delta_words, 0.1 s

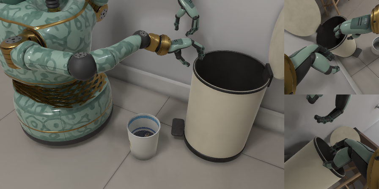R 170 474 750, 56 83 2, 82 -56 14, 34, tips 13 16 104, 18 63 106, 4 63 105. L 141 419 860, -24 96 11, -87 -27 42, 30, tips 13 -18 104, 17 -61 105, 3 -60 105. Camera 839, 0 64 77, 100 0 0

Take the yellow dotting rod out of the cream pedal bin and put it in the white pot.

R right 6 down 20 near 2 tipaway 2 cw 1 open 1t500500500i500500499m500500500 L right 0 open 1t500500500i500500500m500500500
